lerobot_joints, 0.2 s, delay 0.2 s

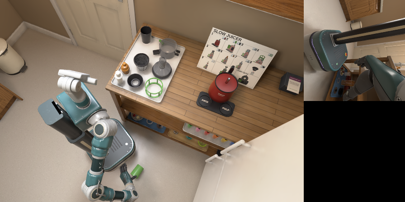R joints -60 31 23 76 118 -78 167, 13 -351 501, 58 27 -77, -27 95 13, 96, tips 15 -10 124, 21 103 125, 3 104 125, -12 105 122, -28 101 104. Torso joints 563. Base. Camera 67 -555 2151, 24 31 -92, 79 -62 0
{"j1.pos": -60.2, "j2.pos": 31.2, "j3.pos": 22.5, "j4.pos": 75.9, "j5.pos": 118.2, "j6.pos": -78.1, "j7.pos": 167.0, "grip.pos": 100, "thumb_x.pos": 14.9, "thumb_y.pos": -10.5, "thumb_z.pos": 123.6, "index_x.pos": 21.4, "index_y.pos": 102.6, "index_z.pos": 125.3, "middle_x.pos": 3.5, "middle_y.pos": 104.3, "middle_z.pos": 125.4, "ring_x.pos": -12.3, "ring_y.pos": 104.9, "ring_z.pos": 121.7, "little_x.pos": -27.5, "little_y.pos": 101.1, "little_z.pos": 104.0, "t1.pos": 563.4, "forward.pos": 0.0, "left.pos": 0.0, "turn_left.pos": 0.0}

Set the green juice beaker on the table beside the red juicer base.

{"j1.pos": -59.8, "j2.pos": 31.3, "j3.pos": 22.3, "j4.pos": 75.2, "j5.pos": 118.2, "j6.pos": -78.3, "j7.pos": 166.7, "grip.pos": 100, "thumb_x.pos": 14.9, "thumb_y.pos": -10.5, "thumb_z.pos": 123.6, "index_x.pos": 21.4, "index_y.pos": 104.5, "index_z.pos": 125.1, "middle_x.pos": 3.5, "middle_y.pos": 104.4, "middle_z.pos": 125.4, "ring_x.pos": -12.2, "ring_y.pos": 105.0, "ring_z.pos": 121.7, "little_x.pos": -28.1, "little_y.pos": 103.5, "little_z.pos": 102.6, "t1.pos": 524.7, "forward.pos": 0.0, "left.pos": 0.0, "turn_left.pos": 0.0}
